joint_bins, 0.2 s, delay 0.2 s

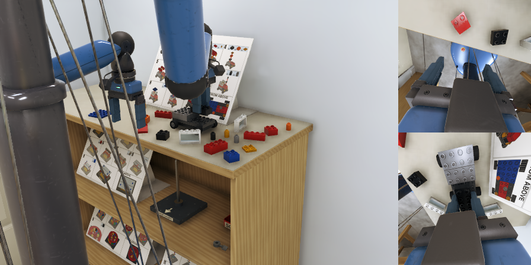R joints -36 18 88 0 -106 -56, 455 57 77, 0 0 -100, 100 3 0, 30. L joints -15 -28 133 0 -105 20, 254 170 66, 0 0 -100, 9 -100 0, 94. Torso joints 716. Base. Camera -445 -737 458, 69 62 -36, 66 -75 -3

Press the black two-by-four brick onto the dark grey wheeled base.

128 127 123 128 134 128 0 128 128 128 128 128 128 255 128 128 128 128
